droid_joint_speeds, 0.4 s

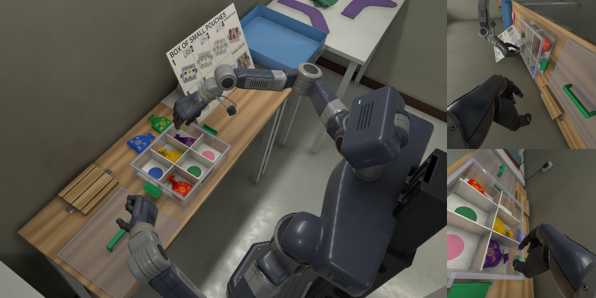R joints 30 88 -80 74 95 -54 -35, 616 -41 94, 29 3 -96, 31 94 12, 14, tips 15 26 124, 15 66 125, 6 44 74, -10 40 65, -21 39 60. L joints 71 59 -34 100 90 -89 -92, 495 359 192, 81 8 -58, -10 100 0, 24, tips 15 -20 124, 15 -74 126, 6 -43 74, -10 -40 66, -21 -39 60. Torso joints 426. Base. Camera 97 636 1086, 28 -54 -79, -83 -55 9

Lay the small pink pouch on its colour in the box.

[0.43, 0.00, 0.18, 0.12, 0.20, -0.29, -0.57, 0.67, 0.002, -0.029, 0.000, 0.000, 0.032, 0.000, 0.000, 0.000, 0.000, 0.000, 0.000, 0.000, 0.000, 0.000, 0.000, 0.00, 0.01, 0.00, 0.00, 0.00, 0.00, 0.00, 0.75, 0.000, 0.000, 0.000, 0.000, 0.000, 0.000, 0.000, 0.000, 0.000, 0.000, 0.000, 0.000, 0.000, 0.000, 0.000, -0.002, 0.000, 0.000, 0.000]
